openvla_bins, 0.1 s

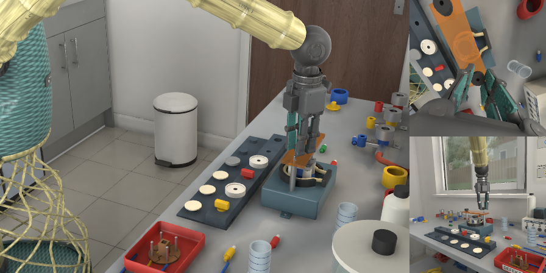R 220 16 1254, -1 90 44, 45 40 -80, 24. Camera 747, 1 -90 -45

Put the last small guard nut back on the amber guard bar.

126 129 127 128 128 128 38
